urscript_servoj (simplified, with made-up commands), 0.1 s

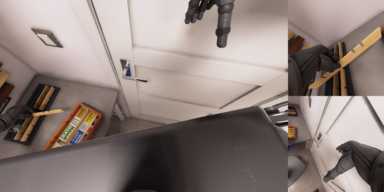R joints 7 136 40 135 135 -69 54, 289 -159 570, -25 -3 -97, 96 9 -25, 81, tips 13 -10 103, 18 89 104, 3 90 105, -11 90 102, -24 88 86. L joints -29 59 10 89 74 -28 -19, 396 517 108, 9 1 -100, -99 6 -9, 0, tips 13 -35 104, 19 -45 105, 5 -45 105, -9 -35 47, -18 -35 43. Torso joints 881. Base. Head -12 66. Camera 109 -10 728, 40 -8 -91, -20 -98 0
right: servoj([0.1277, 2.3689, 0.6948, 2.3581, 2.3482, -1.2049, 0.9512])
right: rq_move(0)
right: set_thumb([0.013, -0.010, 0.103])
right: set_index([0.018, 0.089, 0.104])
right: set_middle([0.003, 0.090, 0.105])
right: set_ring([-0.011, 0.090, 0.102])
right: set_little([-0.024, 0.088, 0.086])
left: servoj([-0.5042, 1.0231, 0.1779, 1.5505, 1.2924, -0.4872, -0.3389])
left: rq_move(255)
left: set_thumb([0.013, -0.035, 0.104])
left: set_index([0.019, -0.045, 0.105])
left: set_middle([0.005, -0.045, 0.105])
left: set_ring([-0.009, -0.035, 0.047])
left: set_little([-0.018, -0.035, 0.043])
set_torso([0.881])
set_base([0.000, 0.000, 0.0000])
set_head([-0.2025, 1.1511])

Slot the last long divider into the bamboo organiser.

right: servoj([0.1286, 2.3684, 0.6948, 2.3584, 2.3480, -1.2053, 0.9513])
left: servoj([-0.5579, 1.0095, 0.2304, 1.5530, 1.7425, -0.6611, -1.0330])
left: set_thumb([0.017, -0.064, 0.087])
left: set_index([0.015, -0.029, 0.097])
left: set_middle([0.004, -0.032, 0.097])
set_base([0.000, 0.000, 0.0004])
set_head([-0.2023, 1.1497])
